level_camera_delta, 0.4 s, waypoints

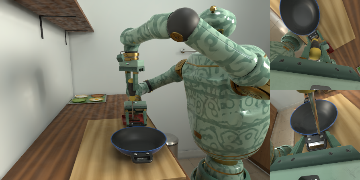R 4 313 786, 5 57 -82, -100 1 -5, 71. L -15 139 782, 1 100 2, -74 0 68, 29. Base. Camera 384, 0 19 98, 100 1 0

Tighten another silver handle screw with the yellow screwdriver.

R500500500500500500490 L496499500500425499490 B500500500
